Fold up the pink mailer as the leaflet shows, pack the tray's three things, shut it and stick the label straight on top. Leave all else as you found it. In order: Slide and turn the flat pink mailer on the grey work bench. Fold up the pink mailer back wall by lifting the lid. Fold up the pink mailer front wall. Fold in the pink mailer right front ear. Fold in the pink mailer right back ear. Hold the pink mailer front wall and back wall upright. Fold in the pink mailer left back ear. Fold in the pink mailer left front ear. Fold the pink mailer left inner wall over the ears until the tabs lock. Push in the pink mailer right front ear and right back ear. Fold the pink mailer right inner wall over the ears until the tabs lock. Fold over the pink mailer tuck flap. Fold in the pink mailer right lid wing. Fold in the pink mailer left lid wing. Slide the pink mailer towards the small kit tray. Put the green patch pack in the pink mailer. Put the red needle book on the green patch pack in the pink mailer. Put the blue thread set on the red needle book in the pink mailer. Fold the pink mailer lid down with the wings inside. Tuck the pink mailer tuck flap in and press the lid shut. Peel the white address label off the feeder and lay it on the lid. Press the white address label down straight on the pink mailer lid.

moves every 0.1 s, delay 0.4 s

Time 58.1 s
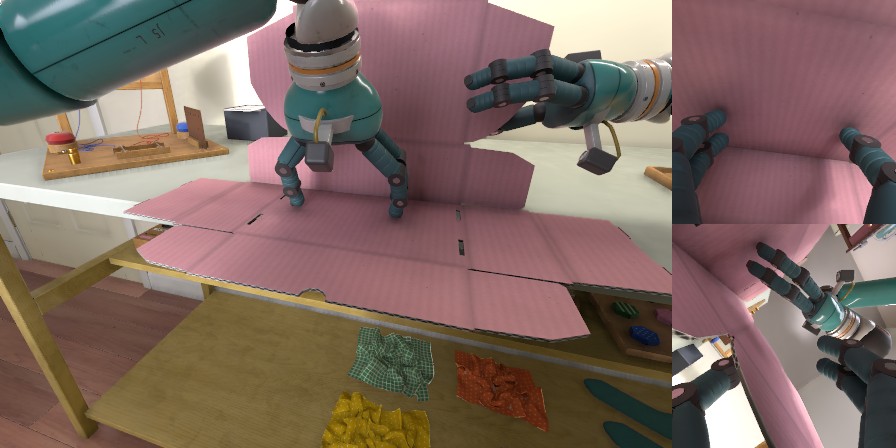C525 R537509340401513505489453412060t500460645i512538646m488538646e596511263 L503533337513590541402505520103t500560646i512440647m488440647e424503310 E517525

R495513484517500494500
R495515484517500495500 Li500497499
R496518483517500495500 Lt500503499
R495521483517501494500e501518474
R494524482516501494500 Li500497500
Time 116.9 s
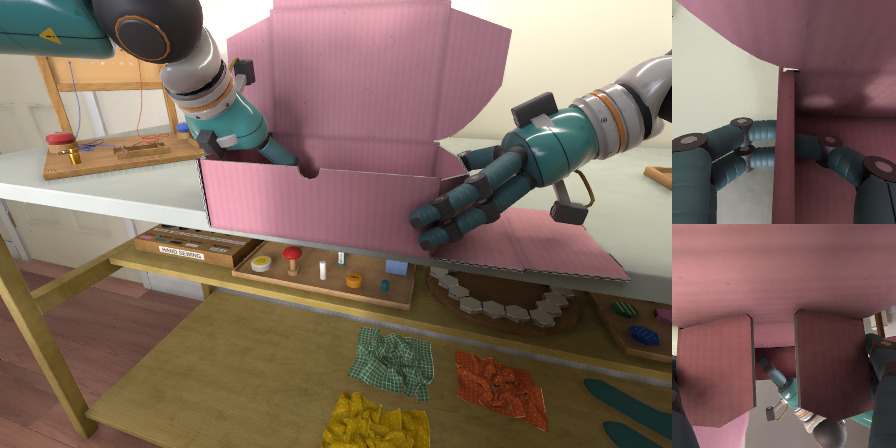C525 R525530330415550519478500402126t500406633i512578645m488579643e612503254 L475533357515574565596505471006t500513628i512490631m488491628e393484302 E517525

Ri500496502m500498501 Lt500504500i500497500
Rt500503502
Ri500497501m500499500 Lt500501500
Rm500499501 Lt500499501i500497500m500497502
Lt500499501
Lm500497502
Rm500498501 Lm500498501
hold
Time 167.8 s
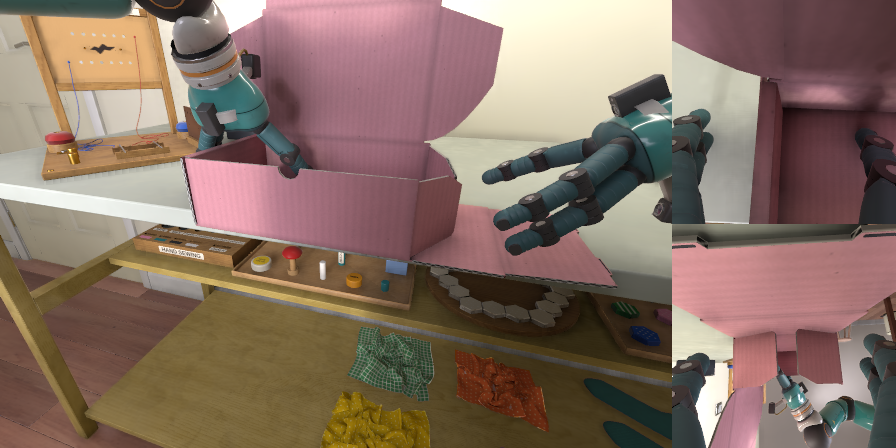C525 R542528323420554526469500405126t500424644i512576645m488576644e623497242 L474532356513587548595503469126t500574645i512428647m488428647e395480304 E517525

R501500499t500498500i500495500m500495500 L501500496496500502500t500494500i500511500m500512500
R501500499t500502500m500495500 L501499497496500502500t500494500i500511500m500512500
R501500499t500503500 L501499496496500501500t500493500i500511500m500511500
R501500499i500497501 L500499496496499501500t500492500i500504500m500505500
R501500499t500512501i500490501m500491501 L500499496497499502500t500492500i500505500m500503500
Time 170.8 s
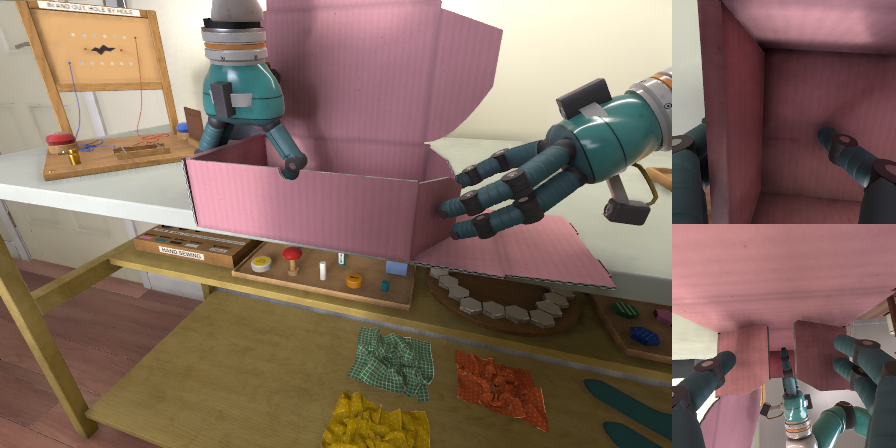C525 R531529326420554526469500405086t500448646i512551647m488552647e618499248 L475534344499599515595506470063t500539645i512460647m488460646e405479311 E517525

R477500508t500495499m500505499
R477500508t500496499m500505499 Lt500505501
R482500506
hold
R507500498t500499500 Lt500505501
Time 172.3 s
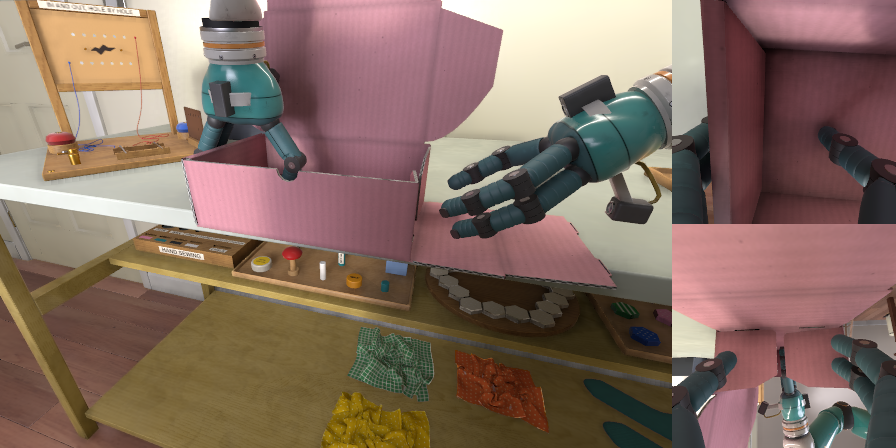C525 R535528324421554527469503405084t500449645i512549647m488551646e621498245 L475534344500599515595505470064t500540645i512460647m488460646e405479310 E517525

Rt500503500m500499500
Rt500511500i500491499m500491500
Rt500502500i500499500m500499500
Ri500501500m500501500
R501501501
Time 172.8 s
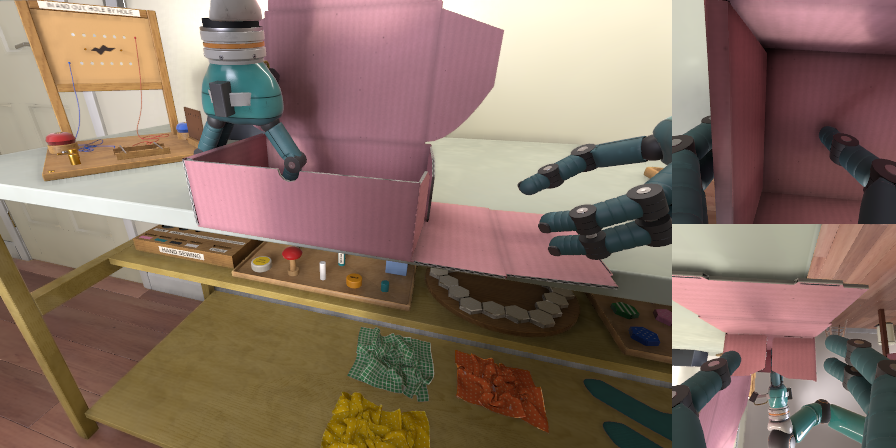C525 R548527315420554527474509404075t500452645i512545647m488545646e628495233 L475534344500599515595505470065t500541646i512460647m488460646e405479310 E517525

hold
hold
hold
hold
Re494515499 Lt500506500
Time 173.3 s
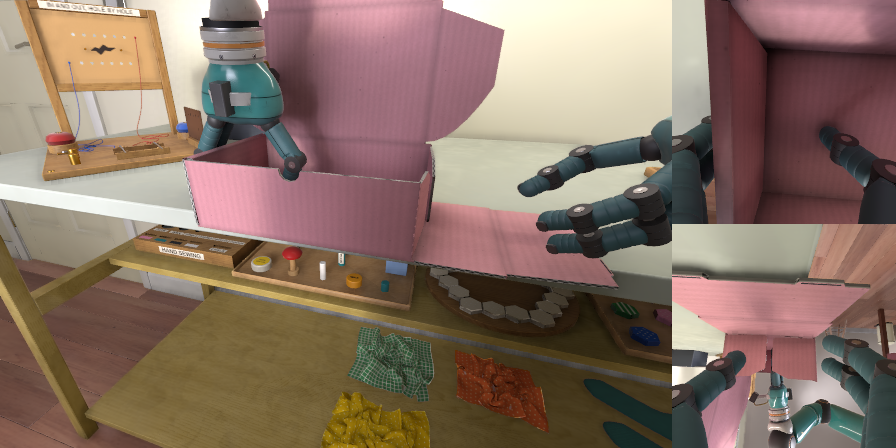C525 R548527315420554526474509404070t500456645i512543647m488543646e628496233 L475533344500599515595505470065t500541646i512460647m488460646e405479310 E517525

R500500501e489527497
Re487529497
R500500501e485528498
Re483528499 Lt500505501
Re481528500
Re484521501
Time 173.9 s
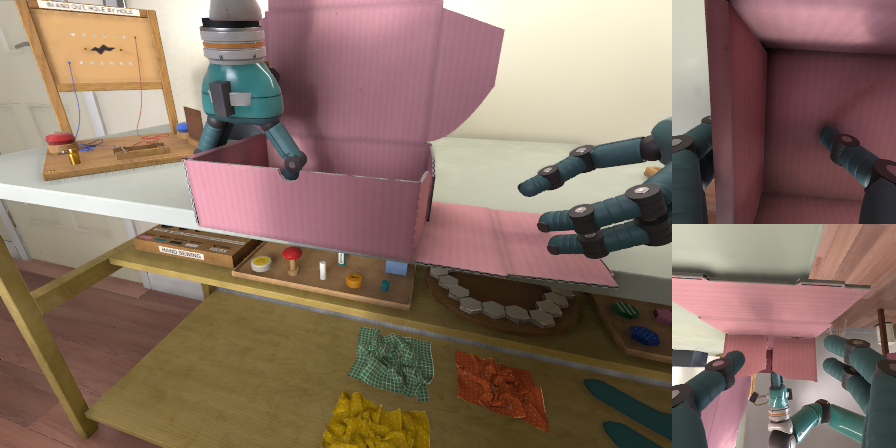C525 R548527316420554526474509404071t500455645i512544647m488544646e626501233 L475534344500599515595505470065t500542645i512460647m488460646e405479310 E517525

hold
hold
Lt500504501
Rt500498501i500502501m500502501
Rt500490503i500510502m500510502
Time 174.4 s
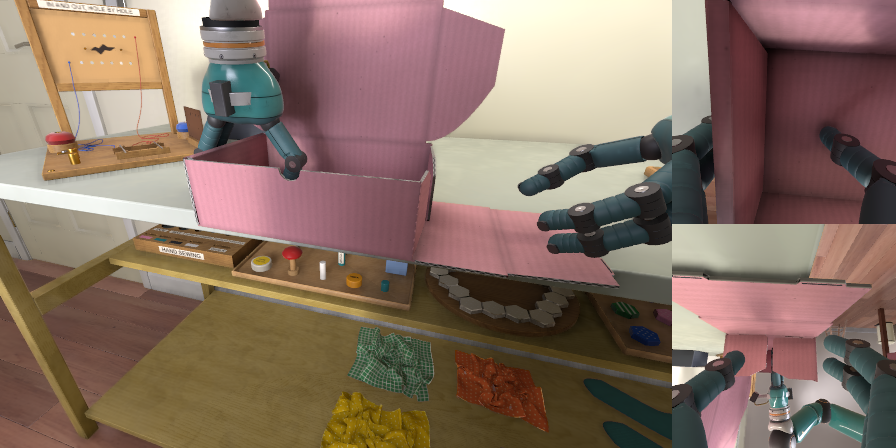C525 R548527316420554527474509404071t500455645i512544647m488544646e617516232 L475533344500599515595505470065t500542645i512460647m488460646e405479310 E517525

Rt500480503i500520502m500520502
Rt500476500i500522500m500522500
Rt500479498i500521498m500521498
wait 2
Rt500498499
Rt500500499i500500499m500499500
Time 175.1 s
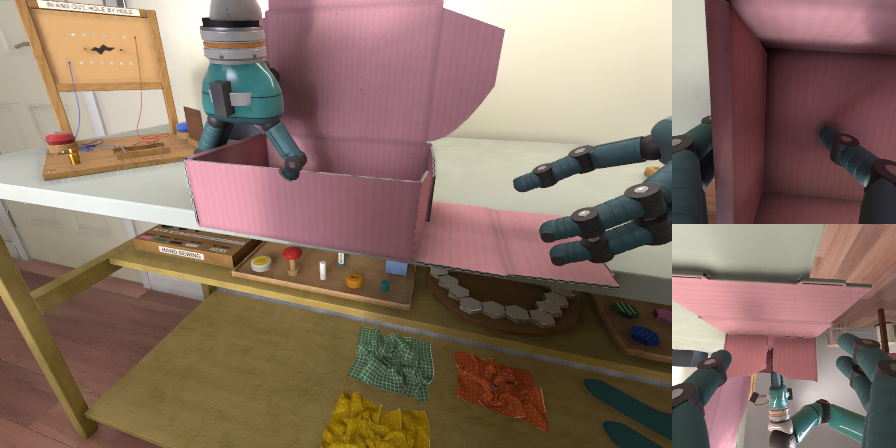C525 R548527316420554527474509404113t500434648i512564649m488564648e616516232 L475533344500599515595505470065t500541645i512460647m488460646e405479311 E517525

R501501497503500501500t500509500i500491500m500491500
R503502492508501503500t500512500i500488500m500488500 Lt500504501
R504503488511502504500t500512500i500488500m500489500
R504504487512502504500t500509499i500489499m500490499
R504504487512501504500t500507500i500489500m500489500
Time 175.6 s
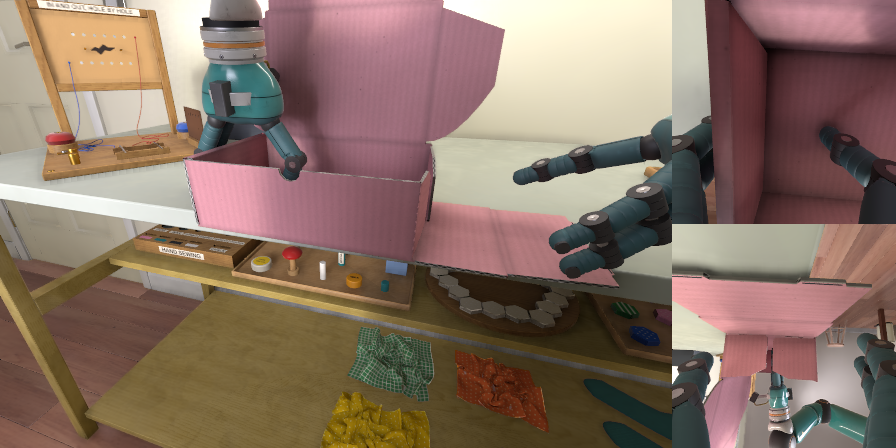C525 R548527316420554527474509404126t500425646i512573647m488573647e616516232 L475533344500599515595505470065t500541645i512460647m488460646e405479311 E517525

R504503488512501504500t500505500i500489500m500489500 Lt500504500
R504503488512502503500t500506500i500488500m500488500
R504503488512502504500t500507500i500495500m500495500 Lt500503500
R504503488511501504500t500508500i500495500m500496500 Lt500503501
R504504487511501504500t500508500m500497500
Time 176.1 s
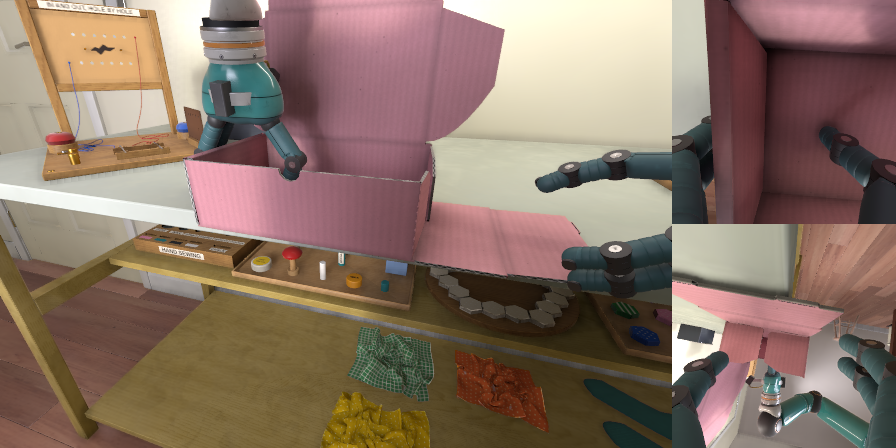C525 R550528310418543538471526408098t500441646i512556647m488556647e616522218 L475533344500599515595505470065t500541646i512460647m488460646e405479311 E517525

R503504487512502503500t500501500i500496500m500496500
R502504487512503501500t500511500i500487499m500486499
R501505487512505499500t500503500i500499500m500499500
R500507487511507496500t500504500i500497500m500497500
R499507486511509493500t500514498i500493499m500493499e481507467
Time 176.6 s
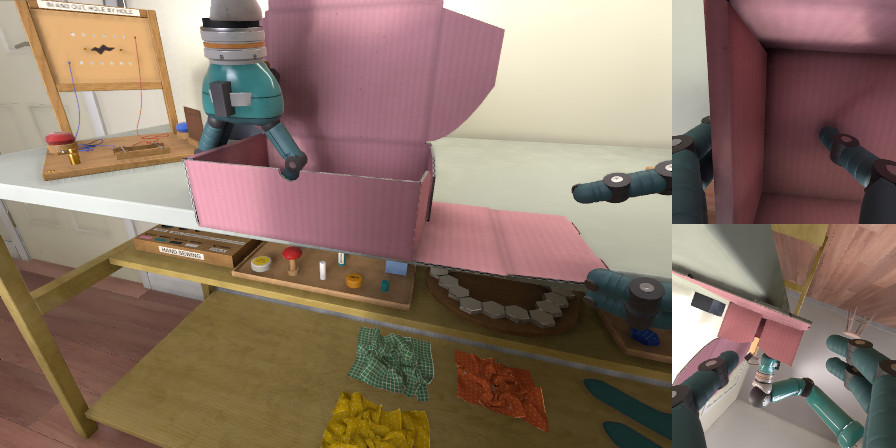C525 R552529303417527548466543417078t500451646i512545647m488546647e611529202 L475534344500599515595505470065t500541645i512460647m488460646e405479310 E517525

R497508485511510491500t500499500i500504500m500504500e479505465
R497508485510511490500m500505500e477503464
R497508485510512490500e475501464
R497508485511512490500t500496500
R497508485511512490500
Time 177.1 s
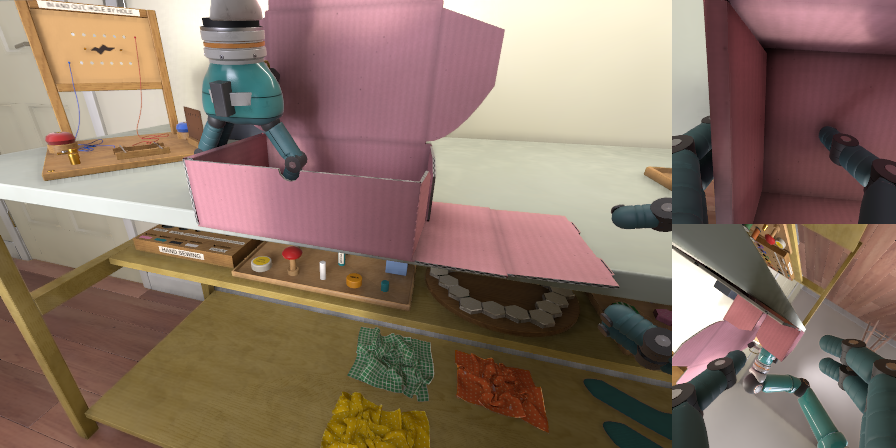C525 R553532295424519562461563433063t500458646i512539646m488539646e602534185 L475533344500599515595505470064t500541645i512460647m488460646e405479311 E517525

R497508485511512490500
R497509485510511490500
R497511488510510491500
R498516491511510491500
R499525499511507493500e469503494
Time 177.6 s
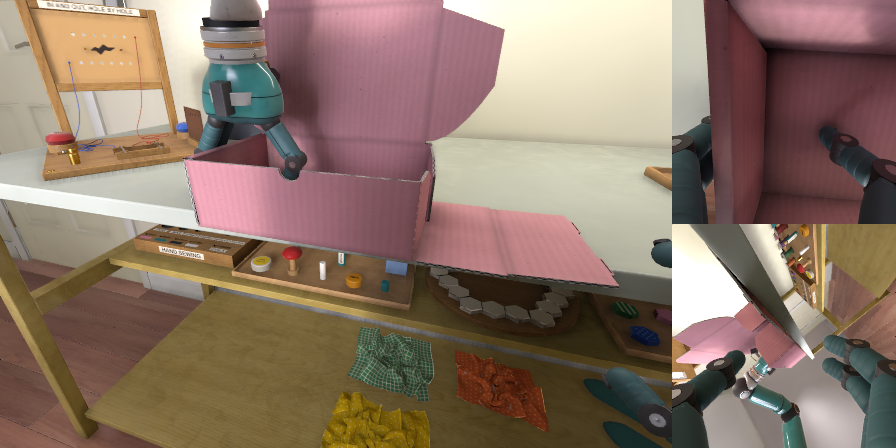C525 R552536287444517581462582457071t500455646i512544647m488544646e587534165 L475533344500599515595505470064t500541646i512460647m488460646e405479311 E517525

R499535510510503496500e462515512
R498530520508501498500 Lt500503500
R497517526504500498500
R496506529501500499500
R496501530 Lt500502501
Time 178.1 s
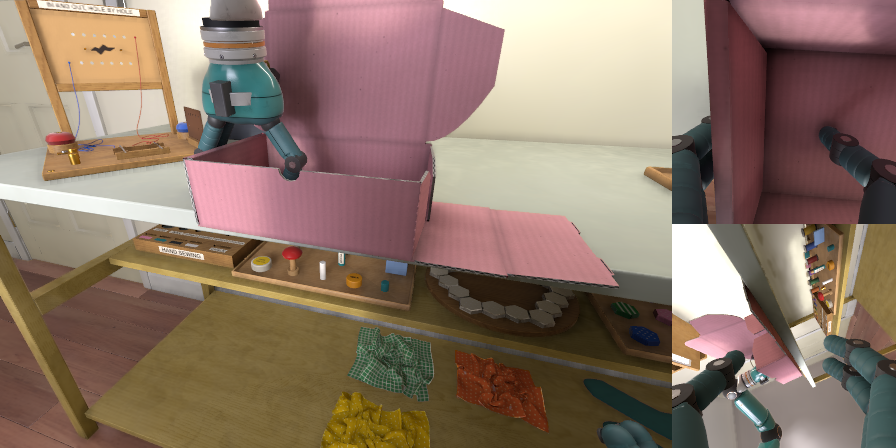C525 R551546282462505592471594483071t500455646i512544647m488544646e565535156 L475533344500599515595505470065t500541646i512460647m488460646e405479311 E517525

R496494526
R495485520
R495475512e525500509
R494467506e520498505
R491464504500499499500e501502505
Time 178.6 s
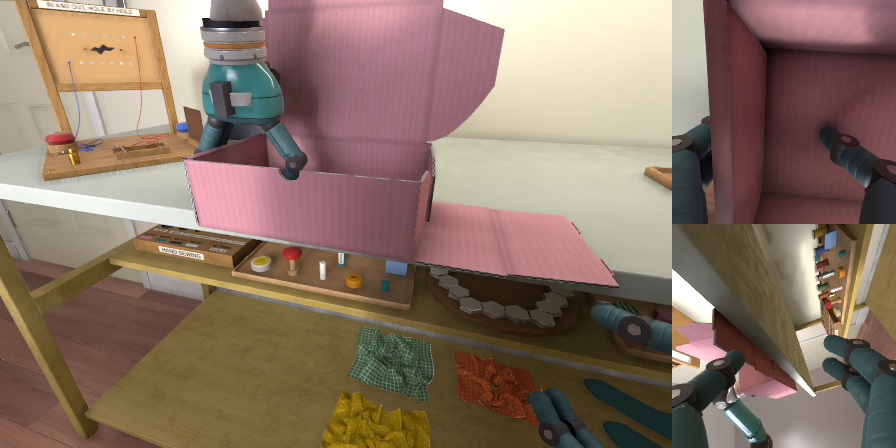C525 R549553295463500593472596489071t500455646i512544647m488544646e564542168 L475534344500599515595505470065t500541645i512460647m488460646e405479311 E517525

R488463505501499499500
R487467507501497497500t500498500
R486470510501495494500
R487475515501492491500
R489479521500489488500t500497499
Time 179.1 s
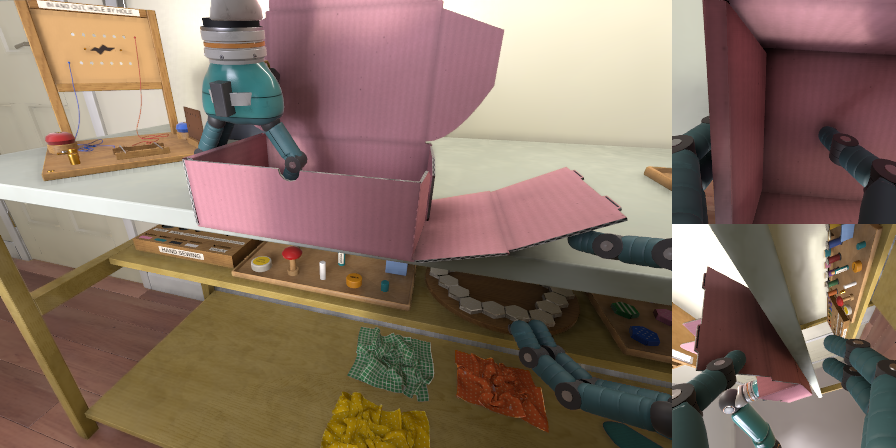C525 R546538302462500593473596489070t500456646i512544647m488544646e572543173 L475533344500599515595505470064t500541645i512460647m488460646e405479311 E517525

R492483527499487487500
R495487532498486488500
R495490535497487490500t500499500
R495491537495488493500
R493492537493489496500
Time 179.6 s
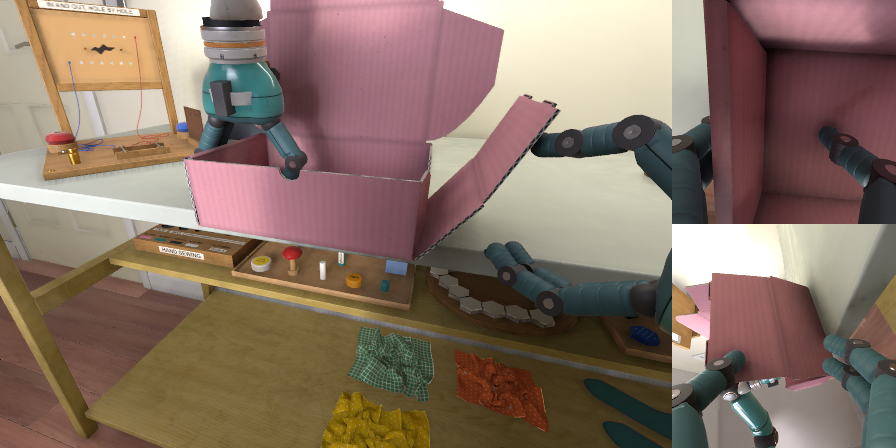C525 R538522308452505587488599488071t500455645i512544647m488544646e568547188 L475533344500599515595505470064t500541645i512460647m488460646e405479311 E517525

R490493536493490498500t500500501
R491495526495493500500
R496498512t500501501
hold
Rt500501500
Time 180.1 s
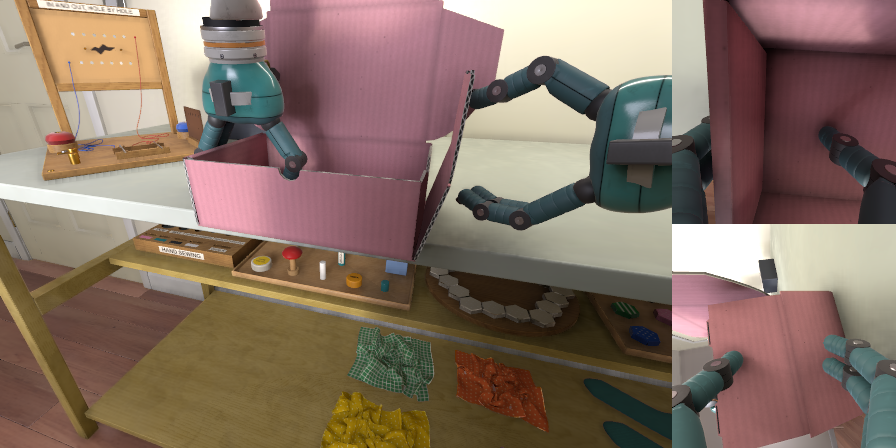C525 R535516327434519573507598481073t500454645i512544647m488544646e584543221 L475533344500599515595505470064t500541645i512460647m488460646e405479311 E517525

Rt500501500
R498502502502499495500
R495502505505498488500t500501500
R493502507506497484500
R492502507505497483500t500502500
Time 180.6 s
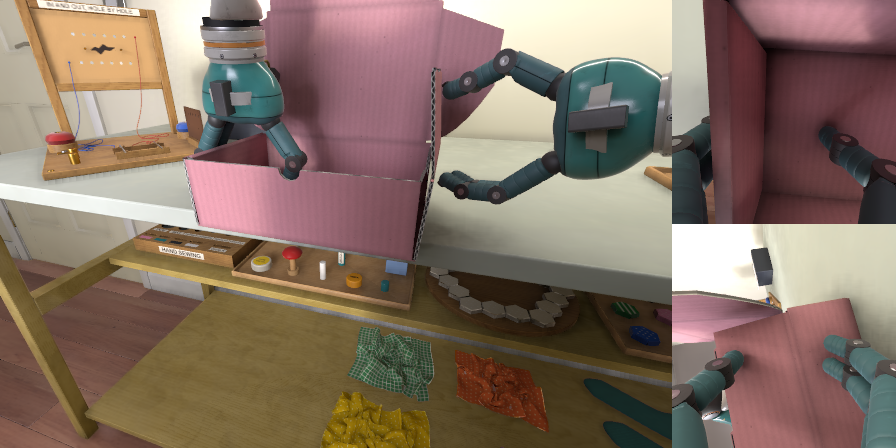C525 R532515334430522568509597477072t500454646i512544647m488544646e586539231 L475533344500599515595505470064t500541645i512460647m488460646e405479311 E517525

R492503506502498482500 Lt500503500
R492504505499498482500
R493504504497499484500t500502499
R495505503496500486500i500499499m500499499 Lt500503501
R496505503496500489500t500507493i500491488m500491488
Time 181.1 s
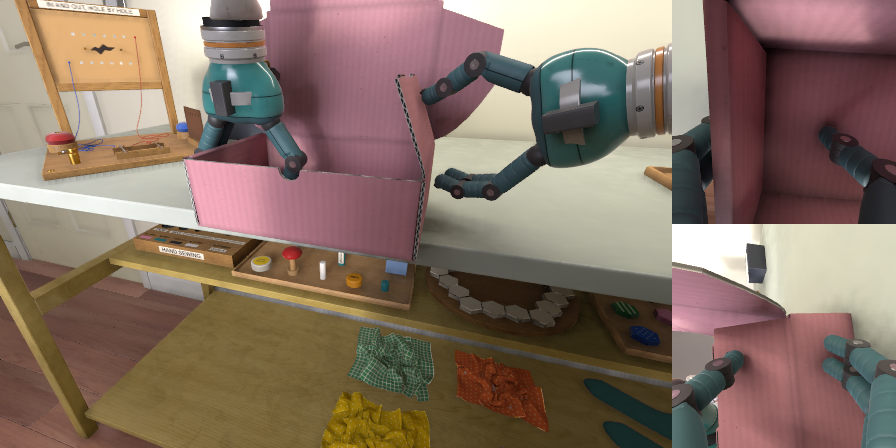C525 R529516336434533567533593486072t500454646i512544647m488544646e588536236 L475533344500599515595505470064t500541645i512460647m488460646e405479311 E517525

R496506504497500492500t500511488i500490486m500490486
R497506504498500494500t500508492i500496493m500496493
R497506503498500495500t500505495i500499495m500499495
R497506503498500494500t500503498i500500498m500500498
R498507504498500494500t500503497i500498496m500498496
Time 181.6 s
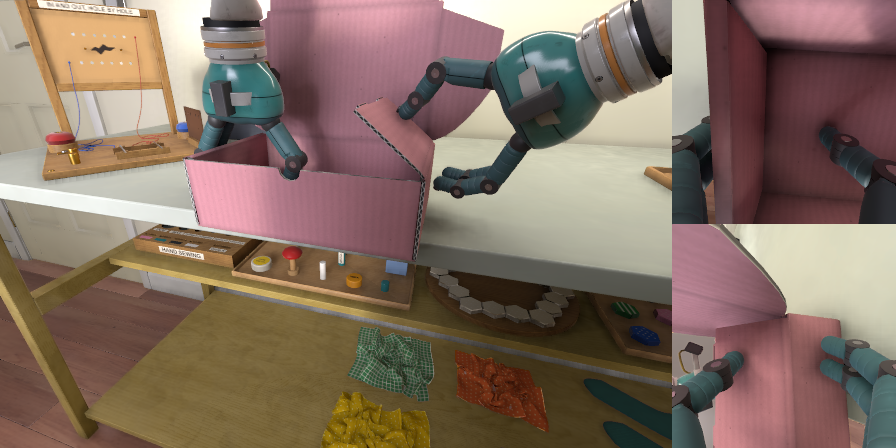C525 R526519338445553564557580482060t500458640i512535638m488535638e590529247 L475533344500599515595505470064t500541645i512460647m488460646e405479311 E517525

R498507503498500494500t500509494i500495497m500495497e495497507
R498507503497500494500t500504497
R499507502497500493500t500504501i500498500m500498500
R500508502497500491500t500501505
R499508502496500488500t500503503i500497499m500497499
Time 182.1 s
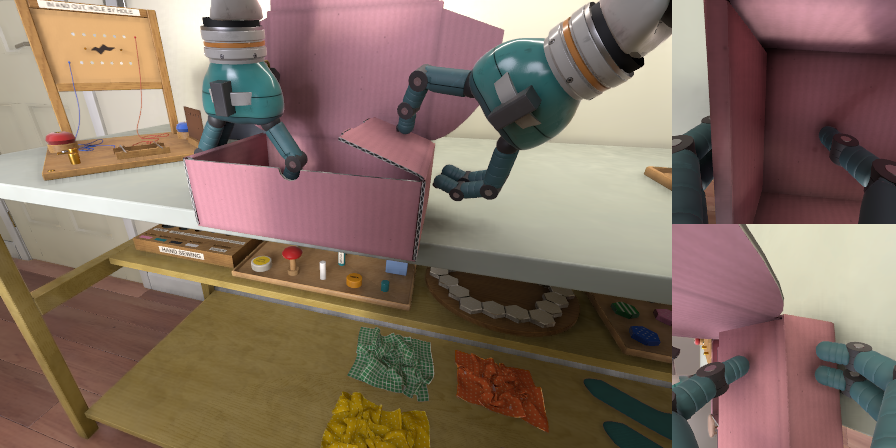C525 R525521339450560563564574480054t500462634i512533633m488533632e589527250 L475533344500599515595505470064t500541645i512460647m488460646e405479311 E517525

R498508502495500485500t500505497i500496498m500496498
R498508501494500483500
R498509501494500482500t500504495i500497499m500497499
R498510501494500482500
R498511501493500482500e492478522
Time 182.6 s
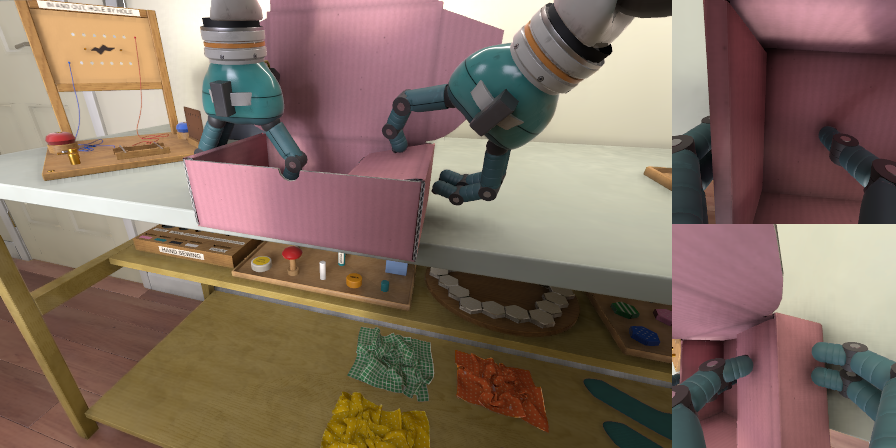C525 R525525340462572559576560476047t500465635i512529631m488529631e588523256 L475533344500599515595505470064t500541645i512460647m488460646e405479311 E517525

R498512501493500482500t500504499i500497500m500497500e496470524
R500511501494500482500t500504499i500497500m500497500e497466524
R501510501494500483500m500497500e495469521
R501508501495500486500t500504499i500497500m500497500e493474517
R501506500497500491500t500504499i500497499m500497499e496481510
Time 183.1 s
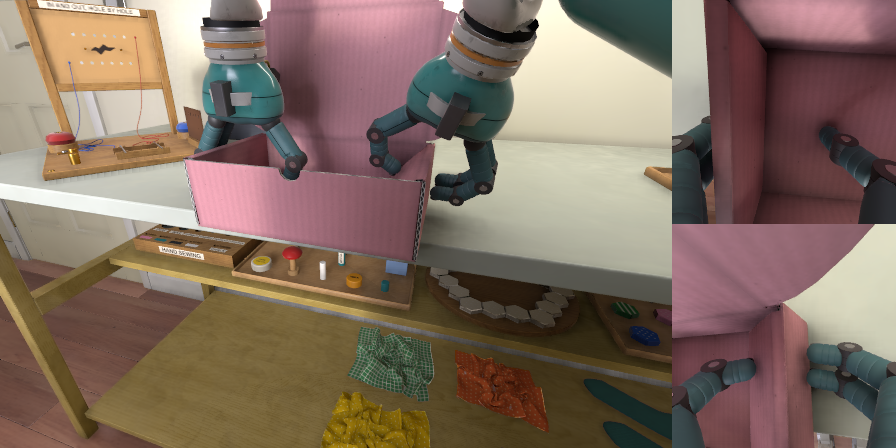C525 R524530340489586550591529470040t500469629i512526630m488526630e583513268 L475533344500599515595505470064t500541645i512460647m488460646e405479311 E517525

R502503500t500505499i500496499m500497499e501489504
R502502500500499501500t500505499i500496499m500496499e505496500
R502502500501499503500t500506499i500496500m500496500 Lt500502501
R502501500501500504500t500506499i500496500m500496500
R502501500501500505500t500506498i500496499m500496499
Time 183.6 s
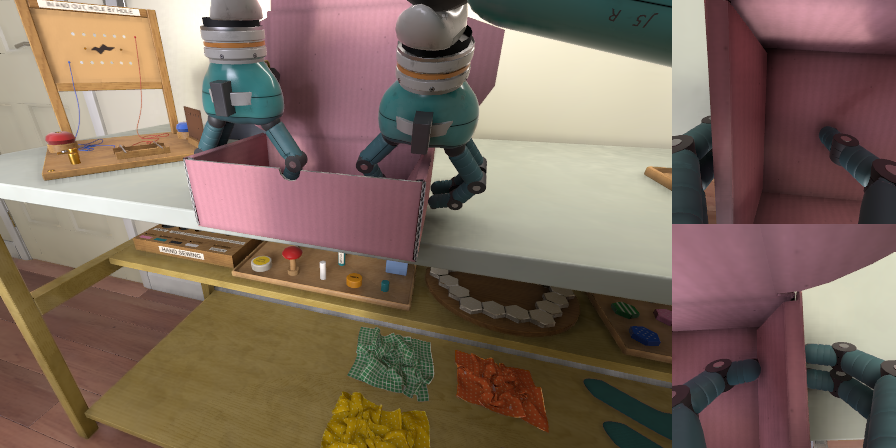C525 R525534340511590543595503469030t500473628i512521629m488521629e581497278 L475534344500599515595505470065t500541645i512460647m488460646e405479310 E517525

R502501500502500506500t500507498i500495499m500495499
R502501500502500506500t500508497i500495499m500494499
R502500500502500506500t500509497i500495499
R503500500502500506500t500510496i500495499m500494499
R503500500502500506500t500512495i500495499m500493498 Lt500501500
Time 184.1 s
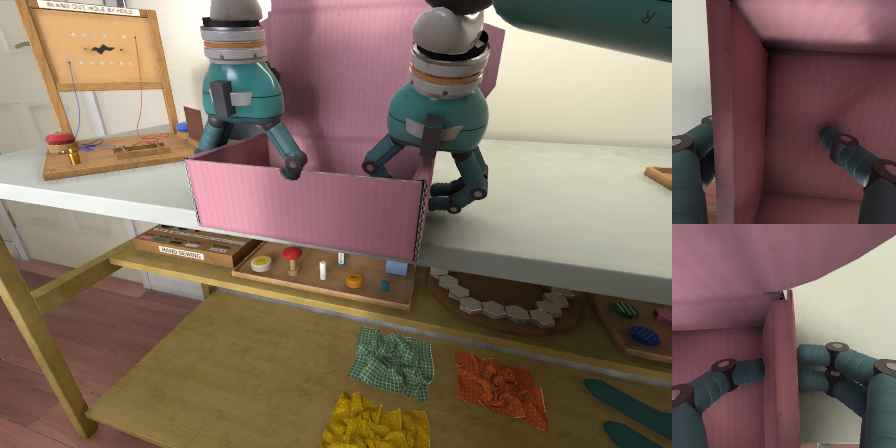C525 R526535340505589544595510470023t500477629i512517629m488517629e584498276 L475533344500599515595505470065t500541646i512460647m488460646e405479311 E517525

R503501500502501506500t500512494i500494498m500492498
R503501500502501505500t500513493i500494498m500492497
R502501500501500505500t500513493i500494498m500491497
R502500500 Lt500500501
R501500500501500502500t500512494i500494498m500491497
